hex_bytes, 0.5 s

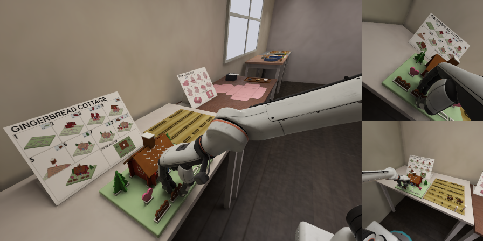R -36 440 373, -4 100 3, -85 -5 52, 18, tips 21 47 177, 34 86 178, 9 87 179, -14 57 90, -30 56 81. Base. Camera 482, -2 46 89, 100 5 0

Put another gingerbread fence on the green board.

61C86E5AA7FD7FE7F1D7D8007ED7F380081280080080C7F47FF802829800802827800800800
